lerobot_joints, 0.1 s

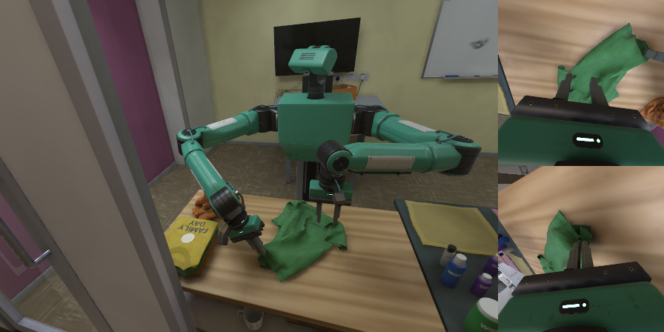R joints 91 37 -101 84 -65 59 -142, 670 -122 853, -1 49 -87, 1 -87 -49, 4. L joints 93 25 -83 91 -87 98 -113, 607 72 968, 0 0 -100, 0 -100 0, 36. Torso joints 541. Base. Camera 1183 34 1458, -83 -28 -48, -28 96 -7
{"right_j1.pos": 91.0, "right_j2.pos": 37.1, "right_j3.pos": -101.0, "right_j4.pos": 83.9, "right_j5.pos": -64.8, "right_j6.pos": 59.4, "right_j7.pos": -142.3, "right_grip.pos": 4, "left_j1.pos": 93.4, "left_j2.pos": 24.9, "left_j3.pos": -83.1, "left_j4.pos": 91.4, "left_j5.pos": -86.8, "left_j6.pos": 98.2, "left_j7.pos": -112.9, "left_grip.pos": 33, "t1.pos": 541.3, "forward.pos": 0.0, "left.pos": 0.0, "turn_left.pos": 0.0}

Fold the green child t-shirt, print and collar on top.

{"right_j1.pos": 87.1, "right_j2.pos": 39.9, "right_j3.pos": -98.6, "right_j4.pos": 83.0, "right_j5.pos": -61.9, "right_j6.pos": 58.1, "right_j7.pos": -148.1, "right_grip.pos": 5, "left_j1.pos": 92.7, "left_j2.pos": 22.3, "left_j3.pos": -83.8, "left_j4.pos": 86.9, "left_j5.pos": -88.2, "left_j6.pos": 97.2, "left_j7.pos": -114.9, "left_grip.pos": 33, "t1.pos": 541.3, "forward.pos": 0.1, "left.pos": -0.1, "turn_left.pos": 0.0}
